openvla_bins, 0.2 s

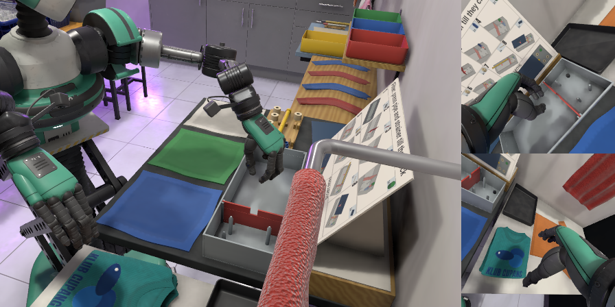R -283 114 634, -6 82 57, 84 35 -42, 96, tips 15 -12 123, 21 106 124, 4 106 125, -13 107 122, -28 104 102. L 64 46 834, -10 80 59, -80 -42 43, 15, tips 15 -32 124, 24 -62 125, 6 -62 125, -10 -40 66, -21 -39 60. Base. Camera 664, 4 -82 -57

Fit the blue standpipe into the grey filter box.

128 128 128 128 128 128 255 128 128 128 128 128 128 128 128 128 128 128 128 128 128 128 129 127 128 129 121 127 41 128 128 128 128 128 128 128 128 128 128 128 128 128 128 128 128 128 128
